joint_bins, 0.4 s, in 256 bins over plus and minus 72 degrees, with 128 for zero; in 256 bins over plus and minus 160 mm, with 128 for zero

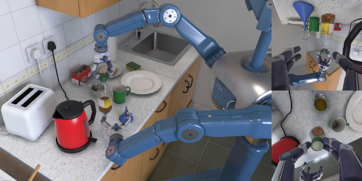R joints 136 18 65 -14 -68 155, 636 -376 237, 0 0 -100, -96 -29 0, 30, tips 0 -24 146, 12 22 147, -12 25 147. L joints 90 -17 40 94 -85 138, 607 -173 143, -18 -98 1, 98 -18 0, 86, tips 0 52 146, 12 -51 147, -12 -50 147. Torso joints 799. Camera 765 667 942, -23 -76 -61, -97 26 4

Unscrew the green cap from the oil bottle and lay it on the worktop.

129 128 127 128 126 128 24 128 144 122 128 120 124 128 116 124 128 128 128 128 128 128 174 128 128 128 128 128 128 128 128 128 128
